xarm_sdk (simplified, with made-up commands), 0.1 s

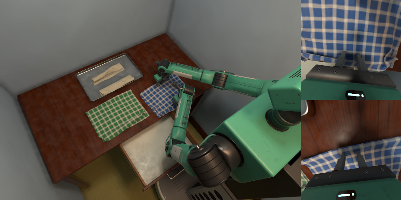R 682 -82 822, 0 0 -100, 0 -100 0, 36. L 497 -96 825, 23 -1 -97, 0 -100 1, 36. Base. Camera 118 519 1996, 36 -34 -87, -56 -82 9
right.set_servo_cartesian([682.5, -82.4, 822.2, -179.8, -0.2, -0.1])
right.set_gripper_position(277)
left.set_servo_cartesian([497.3, -96.4, 825.4, 179.5, -13.2, 0.0])
left.set_gripper_position(277)
base.move(0.0, 0.0, 0.0)

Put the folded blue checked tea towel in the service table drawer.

right.set_servo_cartesian([680.9, -82.5, 819.7, -179.8, -0.2, -0.1])
left.set_servo_cartesian([498.0, -96.4, 822.5, 179.5, -12.4, 0.0])
